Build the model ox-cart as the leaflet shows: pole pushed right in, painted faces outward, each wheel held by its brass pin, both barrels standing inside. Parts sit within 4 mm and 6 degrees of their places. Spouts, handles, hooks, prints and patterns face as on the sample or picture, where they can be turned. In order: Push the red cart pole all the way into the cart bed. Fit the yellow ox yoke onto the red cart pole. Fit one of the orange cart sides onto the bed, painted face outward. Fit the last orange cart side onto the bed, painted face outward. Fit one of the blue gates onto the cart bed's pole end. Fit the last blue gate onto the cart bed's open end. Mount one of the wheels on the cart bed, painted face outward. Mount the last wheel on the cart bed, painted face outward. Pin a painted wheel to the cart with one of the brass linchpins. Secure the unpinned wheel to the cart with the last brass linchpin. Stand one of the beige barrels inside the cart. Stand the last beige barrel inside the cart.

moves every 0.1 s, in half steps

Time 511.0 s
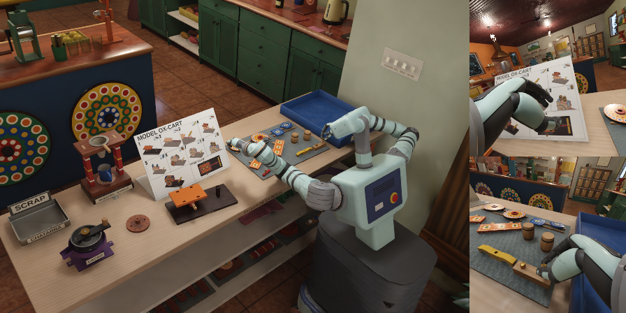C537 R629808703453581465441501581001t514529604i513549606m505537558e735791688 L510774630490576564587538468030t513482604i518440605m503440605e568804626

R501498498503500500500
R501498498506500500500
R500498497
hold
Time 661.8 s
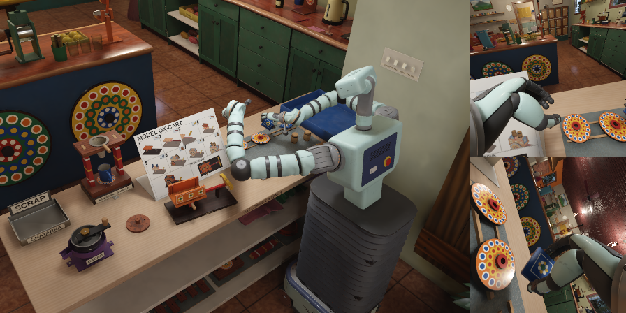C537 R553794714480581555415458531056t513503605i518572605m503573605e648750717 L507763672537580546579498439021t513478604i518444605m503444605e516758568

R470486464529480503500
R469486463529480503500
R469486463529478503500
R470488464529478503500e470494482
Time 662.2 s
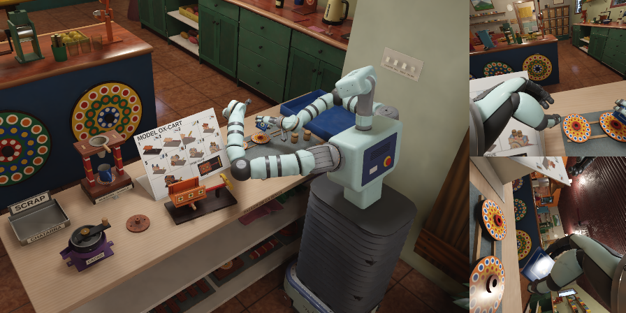C537 R545792706468567567413452507056t513503605i518572605m503573605e641751713 L508763672537581546579498439021t513478604i518444605m503444605e516757569

R469488466529478503500e472492481
R467488464529478503500e470496480
R469488463529478506500e473494479
R469488463529480506500e471494478
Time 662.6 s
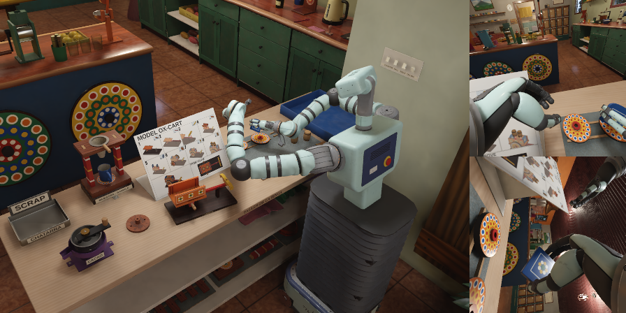C537 R537789698455549574415450481056t513503605i518572605m503573605e635749709 L508763672537581546579498439021t513478604i518444605m503444605e516757569

R466486463529480503500
R466488463529478503500t499505500m501499500
R467488461529478503500
R467486461529478503500e469488471
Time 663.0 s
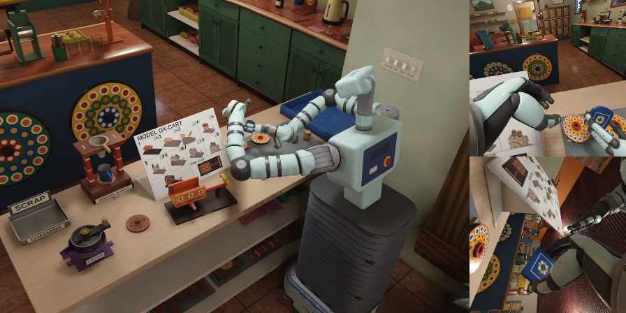C537 R528787690442531575421455457056t513503605i518572605m504573605e629748704 L508763672537581546579498439021t513478604i518444605m503444605e516757569

R466486463529478503500e469486468
R464484462529480503500e470488467
R463484460529480503500e469490466
R461482459529478503500e470490464
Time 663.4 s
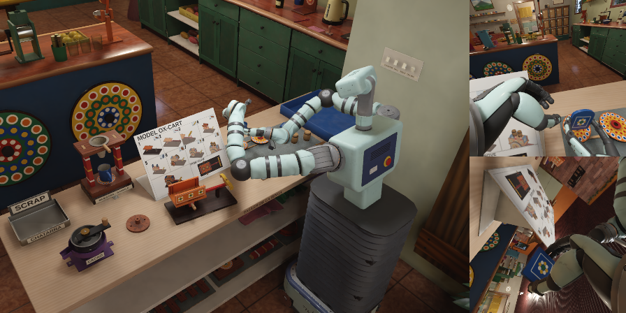C537 R519783681429513570431466436056t512503605i518572605m504573605e622745696 L508764672537581546579498439021t513478604i518444605m503444605e516757569

R464478462527480505500e475488465
R473478469521484503500
R483482477516488500500
R492484485510492501500
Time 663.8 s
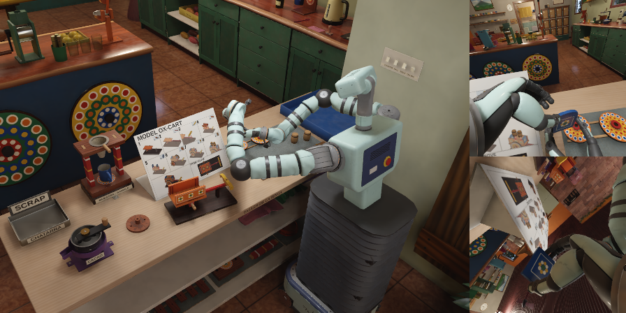C537 R512779675422501562439475424056t512503605i518572605m504573605e618742690 L508763672537581546579498439021t513478604i518444605m503444605e516757569

R498488493506494502500
hold
R503496500500500500500
hold
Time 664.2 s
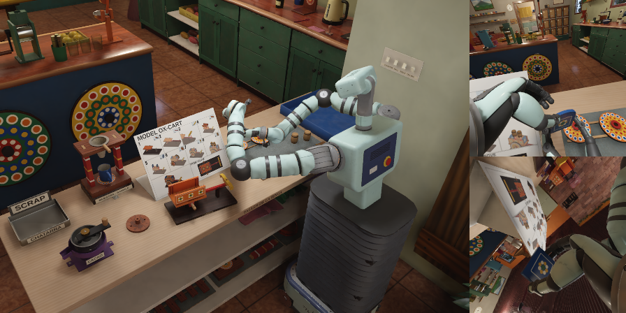C537 R512778674421500561441476423056t512503605i518572605m504573605e618741690 L508763672537581546579498439021t513478604i518444605m503444605e516757569

hold
L506504502
Rt501505500 L509514508
L514520512
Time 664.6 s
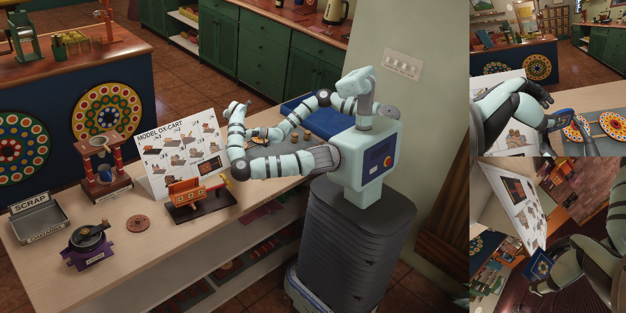C537 R512778674421500561441476423056t513503605i518572605m504573605e618741690 L509766673537581546579498439021t513478604i518444605m503444605e516758569

L514522512
L514520512
L512516510
L509510508
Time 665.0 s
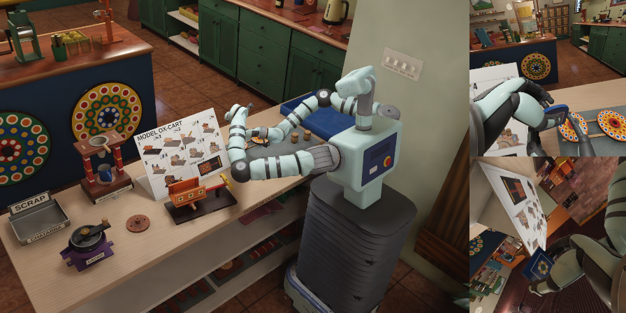C537 R512778674421500561441476423056t513503605i518572605m504573605e618741690 L511771676537581546579498439021t513478604i518444605m503444605e516762571

L507504504
L506500502
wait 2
Lt500498500i500502500m500502500
Lt500495500i500504500m500504500
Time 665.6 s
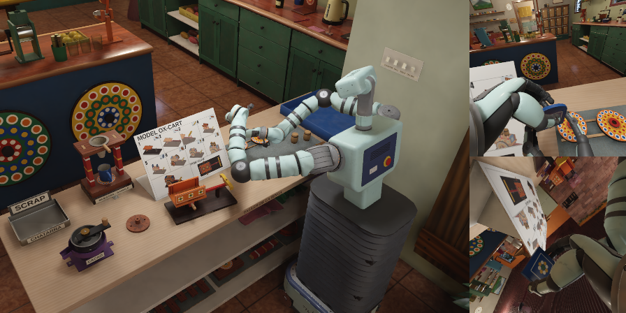C537 R512778674421500561441476423056t513503605i518572605m504573605e618741690 L511772676537581546579498439020t513477604i518445605m503445605e517762572

Li500504500
Lt500496500i500504500m500504500
Lt500497500i500504500m500504500
Lt500497500i500504500m500504500
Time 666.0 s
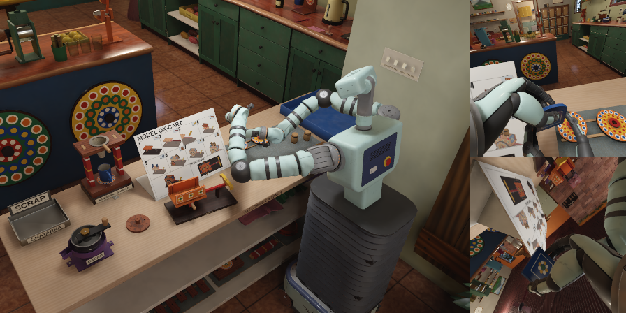C537 R512778674421500561441476423056t513503605i518572605m504573605e618741690 L511772676537581546579498439010t513472604i518450605m503450605e517762572

Lt500497500i500505500m500504500
Lt500496500i500505500m500504500
Li500505500m500504500
Lt500501500i500502500
